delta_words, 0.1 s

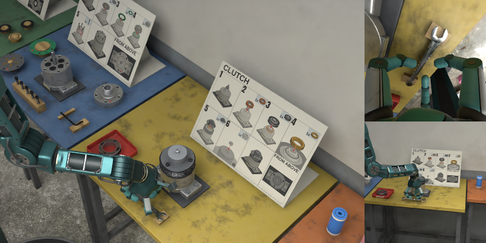R -114 1329 923, 0 100 0, -72 -1 -69, 41, tips 0 -28 137, 25 14 136, -25 14 137. Camera 2177, 0 72 69, 100 0 0

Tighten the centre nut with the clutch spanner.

R right 1 down 11 ccw 1t500500500i500500500m500500500
